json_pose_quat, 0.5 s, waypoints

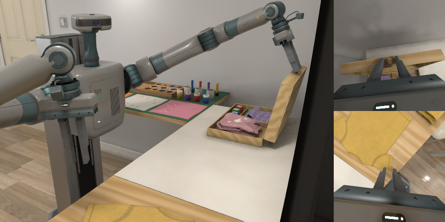R 434 -444 182, 9 0 -100, -86 -50 -8, 24. L 811 430 303, 46 0 -89, 1 -100 0, 42. Base. Camera 980 -897 549, -49 80 -33, 85 52 -1
{"right": {"position": [0.434, -0.444, 0.182], "rotation": [0.023, -0.866, 0.498, -0.037], "gripper": 0.024}, "left": {"position": [0.811, 0.430, 0.303], "rotation": [0.000, -0.972, -0.003, -0.235], "gripper": 0.042}, "base": [0.000, 0.000, 0.000]}

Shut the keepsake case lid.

{"left": {"position": [0.813, 0.430, 0.298], "rotation": [0.000, -0.972, -0.003, -0.236]}}
